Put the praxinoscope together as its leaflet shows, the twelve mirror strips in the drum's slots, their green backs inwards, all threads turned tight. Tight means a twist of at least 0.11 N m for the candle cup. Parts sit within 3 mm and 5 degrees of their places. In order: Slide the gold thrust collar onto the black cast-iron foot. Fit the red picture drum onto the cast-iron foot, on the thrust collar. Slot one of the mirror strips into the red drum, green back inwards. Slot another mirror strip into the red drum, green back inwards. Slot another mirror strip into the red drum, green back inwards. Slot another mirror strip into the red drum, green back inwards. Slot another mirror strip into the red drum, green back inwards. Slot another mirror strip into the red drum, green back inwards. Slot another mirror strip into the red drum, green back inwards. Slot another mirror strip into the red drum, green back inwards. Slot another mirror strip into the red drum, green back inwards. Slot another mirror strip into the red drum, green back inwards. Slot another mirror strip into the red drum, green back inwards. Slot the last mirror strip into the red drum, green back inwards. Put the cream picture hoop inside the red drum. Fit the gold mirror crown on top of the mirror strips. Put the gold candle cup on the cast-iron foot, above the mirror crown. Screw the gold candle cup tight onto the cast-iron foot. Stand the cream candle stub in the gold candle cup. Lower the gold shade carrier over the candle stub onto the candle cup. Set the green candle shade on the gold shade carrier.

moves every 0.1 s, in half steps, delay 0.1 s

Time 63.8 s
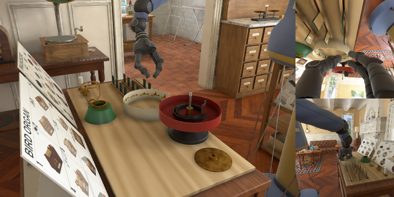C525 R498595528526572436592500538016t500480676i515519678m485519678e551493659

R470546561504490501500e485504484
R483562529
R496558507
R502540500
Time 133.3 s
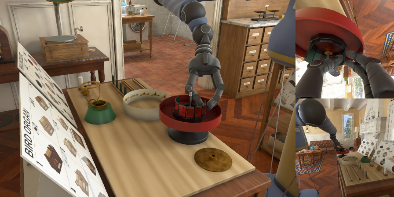C525 R546591437497573432599495491013t500481676i515517678m485517677e517510600

Rm500502501
hold
R502490498500502500500
R502474498
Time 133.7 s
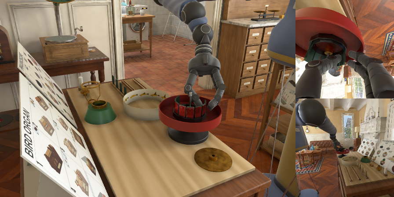C525 R546590437497573432599495490017t500479677i515519678m485519678e517510600

R502452500
R499428506500498500500
R482430527500496502500e513454544
R457456554500492502500e525466581
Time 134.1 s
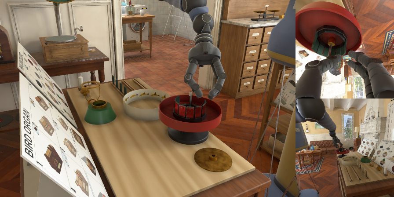C525 R544578440497573431600496491017t500479677i515519678m485519678e518502603

R438486576500488500500
R429504587500488500500
R427510586500488500500
R430516583502488500500e543504583
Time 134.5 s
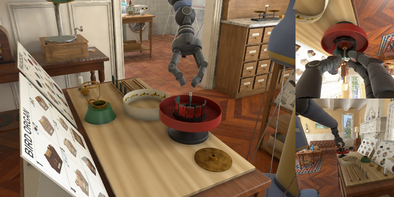C525 R529578458502572431600496500017t500480677i515519678m485519678e527501625

R432516581502488502500e539496572
R432516583502488502500e538496566
R431516587500488502500e541502565
R429512587500488502500e533498555
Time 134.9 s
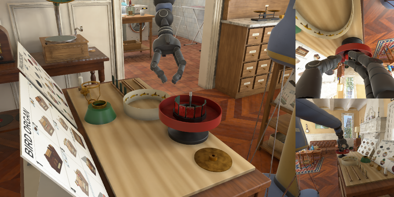C525 R512582479509572432599498510017t500479677i515519678m485519678e535500639

R430516585502488500500e528498539
R430514583502488500500e522498532
R432516581502488502500e517494526
R432516583502488502500
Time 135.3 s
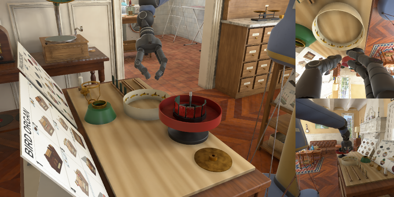C525 R498585495514573433598498518017t500479677i515519678m485519678e541499647

R430514585502488502500
R432514585502488500500
R432514583502490500500
R432514583502490502500e495488495
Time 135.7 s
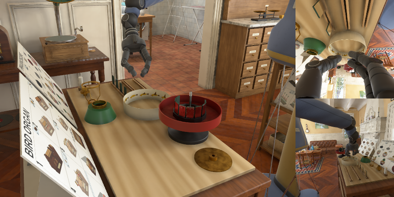C525 R483589514519573434596499527017t500479677i515519678m485519678e542499649

R430514583502488502500e487486483
R430512583502488502500e481484477
R432516583502488500500
R430512583502488502500
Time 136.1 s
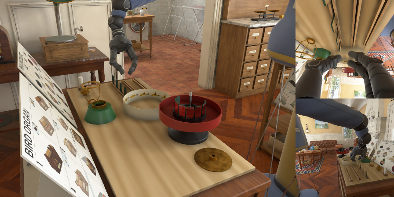C525 R465593535525572436593500536017t500479677i515519678m485519678e540495646

R432516581502488502500
R433516579502488502500
R445530563503490503500
R467552538504494501500
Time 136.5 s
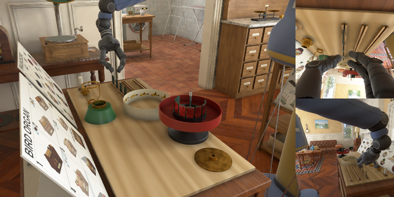C525 R453598549529573438590501543017t500479677i515519678m485519678e533493635

R489562514
R499552504
R504530501
hold
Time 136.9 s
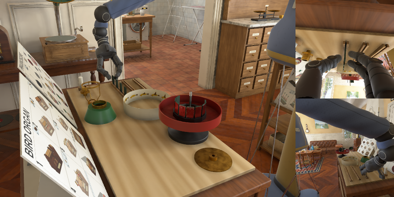C525 R451609552530573439590500544017t500479677i515519678m485519678e530498631

R503498497
hold
hold
hold
Rt500505500i500495500m500495500
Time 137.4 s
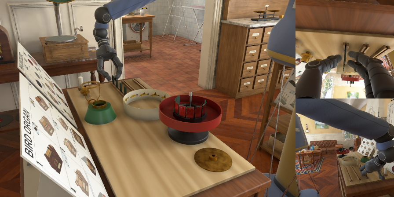C525 R451609552530573439590500544017t500480677i515519678m485519678e530498631

hold
Rt500505500i500495500m500495500
Rt500505500i500495500m500495500
Rt500505500i500495500m500495500
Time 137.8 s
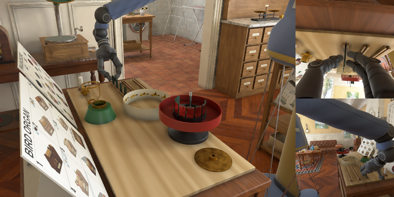C525 R451609552530573439590500544005t500486677i515514678m485513678e530498631

Rt500505500i500495500m500494500
Rt500501500i500499500m500498500
Rt500511495i500491496m500491496
Rt500522488i500483491m500483491
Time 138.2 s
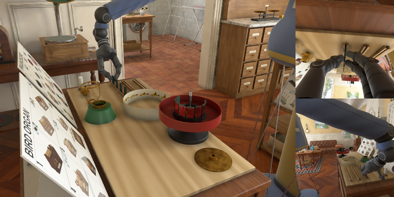C525 R451609552530573439590500544000t500489677i515511678m485510678e530498631

Rt500530482i500476487m500477487
R505488497i500477488m500478488
R504474499m500478489
R505450497i500477489
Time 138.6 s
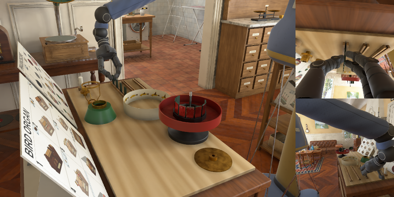C525 R451607552530573439590500544000t500490676i515510677m485509677e530497631

R505424495
R521418478
R544426452498498500500e514476520
R563448432497498497500e516494522
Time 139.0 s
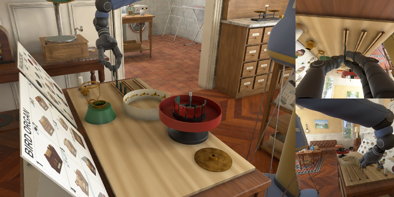C525 R455592547529573439590501544000t500490676i515510677m485509677e534490637

R571468420495500497500e515508524
R575482414495500497500e512516521
R575488414495500497500
R577492415495500497500
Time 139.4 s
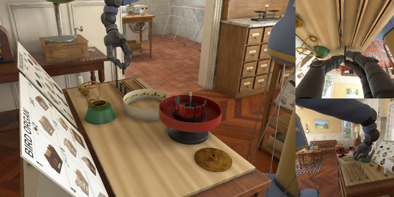C525 R471587529531571437590500544000t500490676i515510677m485509677e537492643

R575486414495500497500
R577486415495500497500
R577486413495500497500
R577488415495500497500e497518495
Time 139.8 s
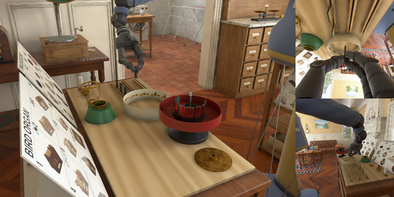C525 R486585511532569435590500544000t500490676i515510677m485509677e538497644

R577490415495500497500e494516490
R575488414495500497500e489518487
R575488412495500497500e488518481
R577490415495500497500
